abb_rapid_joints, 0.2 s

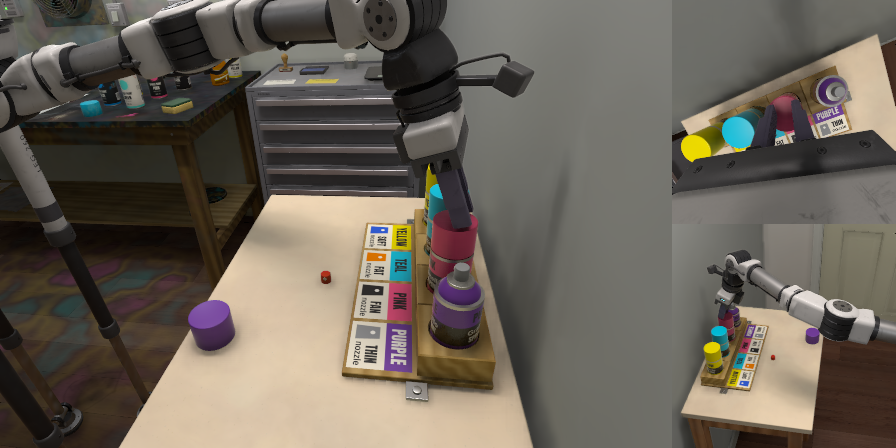R joints 2 102 95 47 87 77 -27, 924 -319 1005, 31 -13 -94, -38 -92 0, 22. Torso joints 627. Camera 766 -722 1248, 3 85 -52, 100 -6 -6
MoveAbsJ [1.7,101.8,94.7,46.9,87.0,77.0,-26.7], vmax, fine, tool0;
g_MoveTo 21.9;
Set_torso [627.3];

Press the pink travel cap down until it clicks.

MoveAbsJ [1.9,100.4,95.2,46.5,87.2,76.4,-26.5], vmax, fine, tool0;
